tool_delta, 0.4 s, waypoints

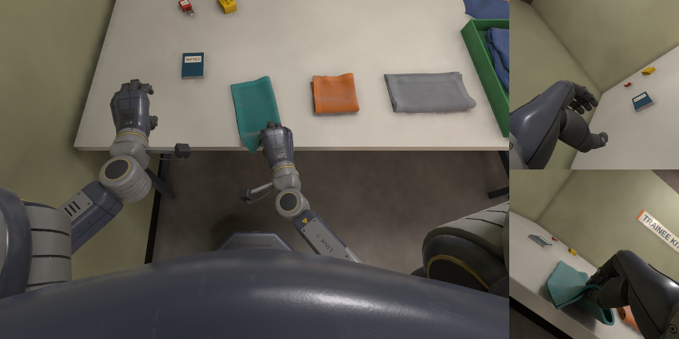R 31 622 349, -13 70 70, -14 -71 69, 0, tips 14 36 126, 21 52 126, 3 51 125, -12 47 121, -28 49 109. L -252 512 366, -11 77 63, 13 64 -75, 49, tips 14 -15 125, 21 -79 126, 4 -79 126, -13 -80 122, -28 -82 109. Base. Head 0 69. Camera 684, 0 93 36, 100 0 0

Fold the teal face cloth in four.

R500528502516500500500t504533485i498481492m501492496r500500500l500500500 L500500500500500500501t500500500i500501500m500500500r500500500l500500500 B500500500
